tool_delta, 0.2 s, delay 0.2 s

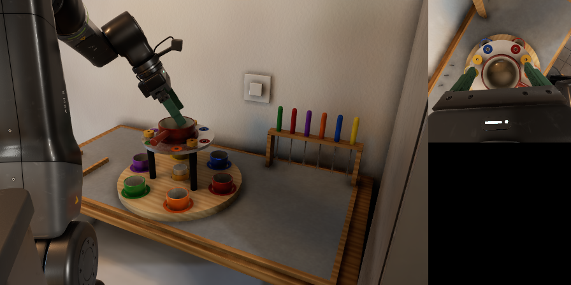R -90 291 808, 49 87 7, 14 0 -99, 102. Base. Camera 511, 0 42 91, 100 1 0

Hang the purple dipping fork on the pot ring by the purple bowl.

R568485531513490474500 B500500500
